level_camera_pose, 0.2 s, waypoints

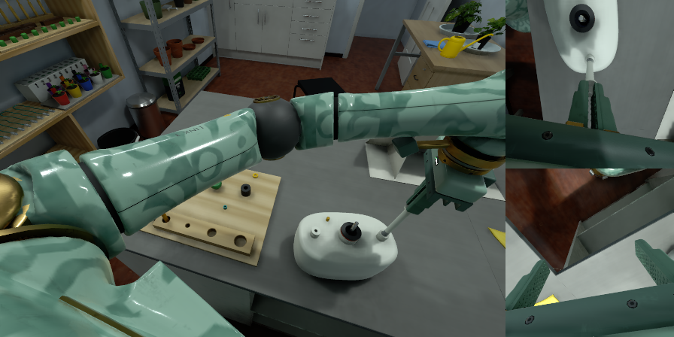R 369 409 -57, 0 100 0, -82 0 57, 110. L 304 343 224, 0 100 1, 43 -1 90, 6. Base. Head 35 47. Camera 597, 0 74 68, 100 0 0
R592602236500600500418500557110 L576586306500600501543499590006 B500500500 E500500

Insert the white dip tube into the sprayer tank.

L576589306500600501543499590000
